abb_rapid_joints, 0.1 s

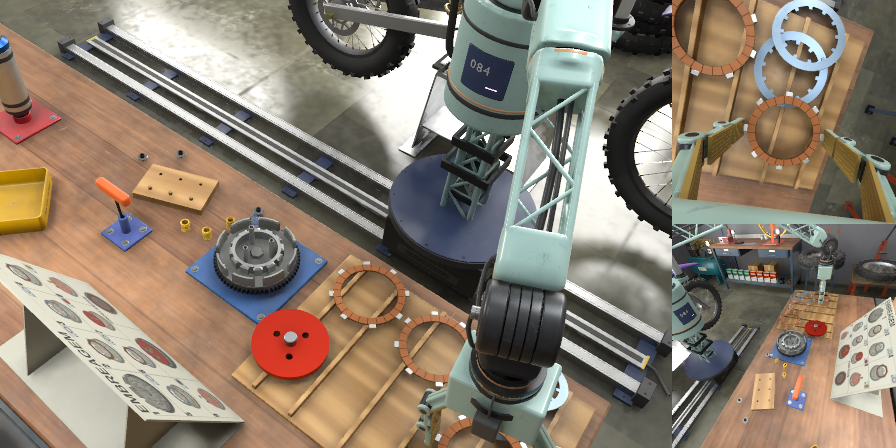R joints -24 71 47 7 60 12, 1000 466 40, -2 11 -99, -14 98 11, 145. Torso joints 167. Base. Camera 1454 472 960, -55 -37 -75, -61 79 6
MoveAbsJ [-23.7,71.2,47.3,7.2,59.9,11.9], vmax, fine, tool0;
g_MoveTo 145.1;
Set_torso [167.1];
Set_base [0.0,0.0,0.0];

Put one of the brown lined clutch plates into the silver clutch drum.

MoveAbsJ [-22.5,68.1,51.4,7.1,59.1,11.0], vmax, fine, tool0;
g_MoveTo 143.8;
Set_base [0.0,-0.1,0.0];
